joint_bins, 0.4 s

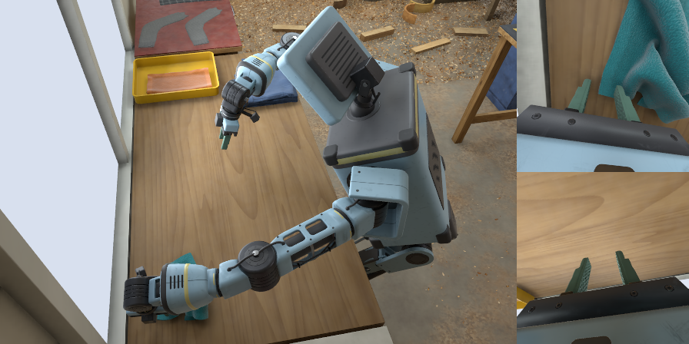R joints 130 21 -96 92 -90 77 47, 566 -39 162, 23 11 -97, -41 91 1, 44. L joints 111 47 -95 30 -73 83 -91, 599 556 24, 2 -18 -98, -95 -30 4, 41. Torso joints 381. Base. Camera 203 964 1198, 15 -64 -75, -97 -23 0

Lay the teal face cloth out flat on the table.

128 128 128 128 128 128 128 102 128 126 127 124 127 130 127 96 128 128 128 128
